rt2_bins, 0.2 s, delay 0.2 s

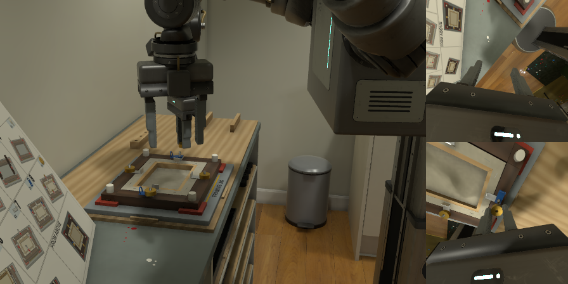R 433 -167 88, 0 0 -100, 46 -89 0, 24. L 397 250 236, 0 0 -100, -96 -28 0, 64. Base. Camera 300 968 472, 5 -95 -32, -100 -5 1

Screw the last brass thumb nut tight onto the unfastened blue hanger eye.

0 131 128 125 128 128 128 255 128 128 128 128 128 128 107 128 128 128
